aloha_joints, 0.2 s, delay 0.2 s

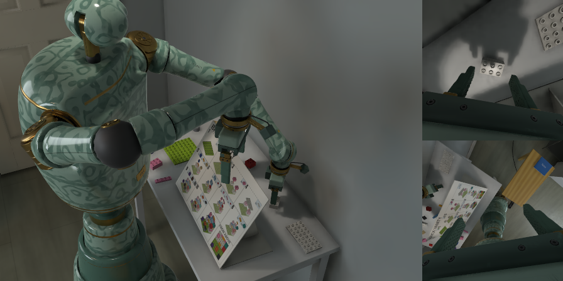R joints 126 24 -105 88 -96 109 -154, 465 -103 511, 0 0 -100, 0 -100 0, 110. L joints 69 27 -106 51 106 -66 48, 526 280 55, -2 1 -100, 4 -100 -1, 65. Torso joints 417. Base. Camera 696 -951 1302, -25 73 -63, 94 33 2
[1.203, 0.472, -1.843, 0.882, 1.858, -1.155, 0.834, 0.60, 2.193, 0.412, -1.839, 1.540, -1.680, 1.901, -2.694, 1.00, 0.417, 0.000, 0.000, 0.000]

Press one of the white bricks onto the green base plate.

[1.175, 0.447, -1.833, 0.829, 1.848, -1.129, 0.802, 0.60, 2.192, 0.412, -1.839, 1.540, -1.680, 1.901, -2.695, 1.00, 0.417, 0.000, 0.000, 0.000]
